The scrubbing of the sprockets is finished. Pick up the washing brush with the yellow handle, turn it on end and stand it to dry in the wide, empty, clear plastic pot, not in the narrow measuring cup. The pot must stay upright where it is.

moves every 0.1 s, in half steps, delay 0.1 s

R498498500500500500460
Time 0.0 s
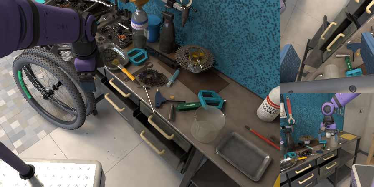C553 R459637370500600500503500600094e444534282

R500504512500502498460
R506512532498506498460
R512520553499512496481
R516526568499518492500
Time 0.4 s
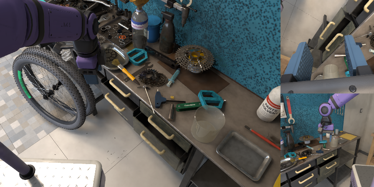C553 R461640377501600499508501600050e445538289

R520532579498522489500
R521536585498526489500
R521538585498530487500
R521540583499530486500
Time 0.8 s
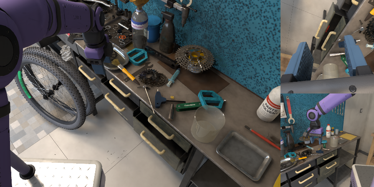C553 R465648395509600496527501596050e444550307

R521544583499532486500
R520546581498532487500e501582580
R520548579498530487500e510590577
R522552577499530486500e505598574
